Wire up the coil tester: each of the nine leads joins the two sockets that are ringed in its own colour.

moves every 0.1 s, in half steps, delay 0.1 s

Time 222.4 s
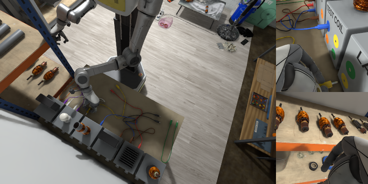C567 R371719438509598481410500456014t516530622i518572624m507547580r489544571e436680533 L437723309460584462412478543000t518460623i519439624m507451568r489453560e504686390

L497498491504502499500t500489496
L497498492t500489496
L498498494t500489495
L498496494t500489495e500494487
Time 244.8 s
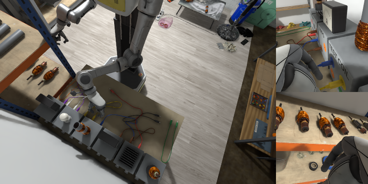C567 R371719438509598481410500456014t516530622i518572624m507547580r489544571e435680533 L452709300477587457411499546013t516470622i518428623m507453580r489457571e506685388

L534444547498518501500e552516520
L541458549498536501500e583520526
L546476545498550501500e607520528
L546488539498558501500e621512523
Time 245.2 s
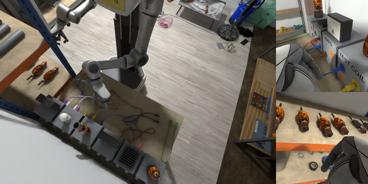C567 R371719438509598481410500456014t516530622i518572624m507547580r489544571e435680533 L459699310470587460420500560013t516470622i518428623m507453580r489457571e516689392

L541496532498560501500e627502518
L538498529499562503500e630488513
L538502529501562502500e631478511
L538504529499562503500e634466506
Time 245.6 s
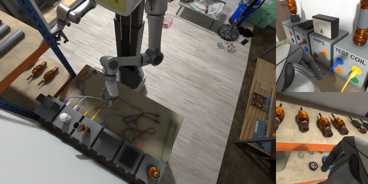C567 R372719438509598481410500456014t516530622i518572624m507547580r489544571e435680533 L466699317456586476452500588013t516470622i518428623m507453580r489457571e541689396

L537510527499560503500e633456499
L537516527499560503500e631442494
L537520527501562502500
L535524528501562504500
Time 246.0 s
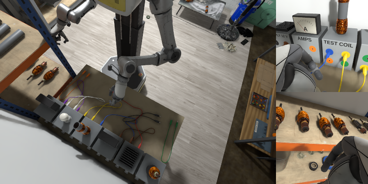C567 R372719438509598481410500456014t516530622i518572624m507547580r489544571e435680533 L473701323449586496493501600013t516470622i518428623m507453580r489457571e567681396

L535528528501562504500
L533532527501560504500
L532530525501560502500
L530532525501556502500
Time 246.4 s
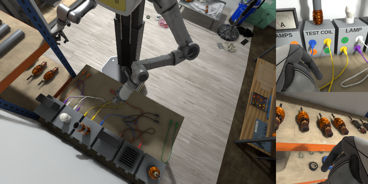C567 R372719438509598481410500456014t516530622i518572624m507547580r489544571e435680533 L480707330451585518535500594013t516470622i518428623m507453580r489457571e588664390

L523536524501548502500
L516542520501538502500
L505540515503524501500
L500534511
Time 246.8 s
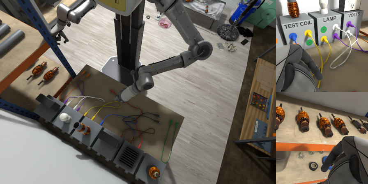C567 R372719438509598481410500456014t516530622i518572624m507547580r489544571e435680533 L484716335459585533563501578013t516470622i518428623m507453580r489457571e596646377

L498518505500502500500
L499506503
hold
hold
